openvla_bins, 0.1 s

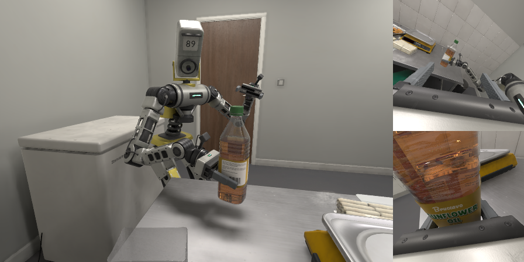R 123 140 560, 82 39 -42, -52 19 -83, 73. L 264 -192 959, -38 31 -87, -89 -37 25, 110. Camera 355, 0 -98 -22

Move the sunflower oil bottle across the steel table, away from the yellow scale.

128 128 128 128 128 128 162 128 128 128 128 128 128 255
